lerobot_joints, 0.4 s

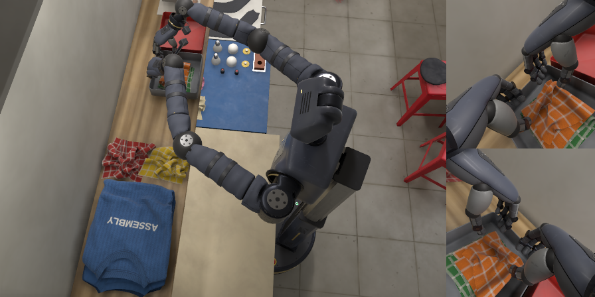R joints 79 26 -52 43 86 -79 -27, 711 -209 504, -15 14 -98, 74 67 -2, 30, tips 15 25 125, 21 69 125, 4 69 125, -13 69 122, -27 71 109. L joints 92 -5 -88 51 65 -64 64, 684 -130 503, -3 -21 -98, -100 3 2, 30, tips 15 -24 124, 21 -69 125, 4 -69 125, -13 -70 122, -27 -71 109. Torso joints 930. Base. Camera 96 566 1784, 16 -36 -92, -90 -44 1
{"right_j1.pos": 79.4, "right_j2.pos": 25.7, "right_j3.pos": -52.1, "right_j4.pos": 43.2, "right_j5.pos": 85.7, "right_j6.pos": -78.6, "right_j7.pos": -27.2, "right_grip.pos": 31, "right_thumb_x.pos": 15.2, "right_thumb_y.pos": 24.6, "right_thumb_z.pos": 124.7, "right_index_x.pos": 21.0, "right_index_y.pos": 69.3, "right_index_z.pos": 125.3, "right_middle_x.pos": 4.2, "right_middle_y.pos": 69.1, "right_middle_z.pos": 125.3, "right_ring_x.pos": -12.7, "right_ring_y.pos": 69.2, "right_ring_z.pos": 121.7, "right_little_x.pos": -27.4, "right_little_y.pos": 71.2, "right_little_z.pos": 109.3, "left_j1.pos": 91.5, "left_j2.pos": -5.2, "left_j3.pos": -87.9, "left_j4.pos": 51.0, "left_j5.pos": 65.1, "left_j6.pos": -63.9, "left_j7.pos": 63.9, "left_grip.pos": 31, "left_thumb_x.pos": 14.7, "left_thumb_y.pos": -24.2, "left_thumb_z.pos": 124.3, "left_index_x.pos": 20.7, "left_index_y.pos": -69.0, "left_index_z.pos": 125.0, "left_middle_x.pos": 4.0, "left_middle_y.pos": -69.3, "left_middle_z.pos": 125.4, "left_ring_x.pos": -12.8, "left_ring_y.pos": -69.6, "left_ring_z.pos": 121.5, "left_little_x.pos": -27.2, "left_little_y.pos": -71.1, "left_little_z.pos": 109.2, "t1.pos": 930.1, "forward.pos": 0.0, "left.pos": 0.0, "turn_left.pos": 0.0}

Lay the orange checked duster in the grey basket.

{"right_j1.pos": 79.5, "right_j2.pos": 29.3, "right_j3.pos": -51.1, "right_j4.pos": 49.8, "right_j5.pos": 87.8, "right_j6.pos": -78.5, "right_j7.pos": -24.4, "right_grip.pos": 31, "right_thumb_x.pos": 15.2, "right_thumb_y.pos": 24.8, "right_thumb_z.pos": 124.8, "right_index_x.pos": 20.9, "right_index_y.pos": 69.2, "right_index_z.pos": 125.4, "right_middle_x.pos": 4.2, "right_middle_y.pos": 68.9, "right_middle_z.pos": 125.3, "right_ring_x.pos": -12.6, "right_ring_y.pos": 69.2, "right_ring_z.pos": 121.7, "right_little_x.pos": -27.4, "right_little_y.pos": 71.2, "right_little_z.pos": 109.3, "left_j1.pos": 95.1, "left_j2.pos": -3.4, "left_j3.pos": -89.6, "left_j4.pos": 57.2, "left_j5.pos": 64.1, "left_j6.pos": -64.6, "left_j7.pos": 68.8, "left_grip.pos": 31, "left_thumb_x.pos": 14.8, "left_thumb_y.pos": -24.5, "left_thumb_z.pos": 124.1, "left_index_x.pos": 21.0, "left_index_y.pos": -68.5, "left_index_z.pos": 125.0, "left_middle_x.pos": 4.1, "left_middle_y.pos": -69.0, "left_middle_z.pos": 125.1, "left_ring_x.pos": -12.7, "left_ring_y.pos": -69.7, "left_ring_z.pos": 121.5, "left_little_x.pos": -27.5, "left_little_y.pos": -70.5, "left_little_z.pos": 109.2, "t1.pos": 930.5, "forward.pos": 0.1, "left.pos": 0.0, "turn_left.pos": 0.0}
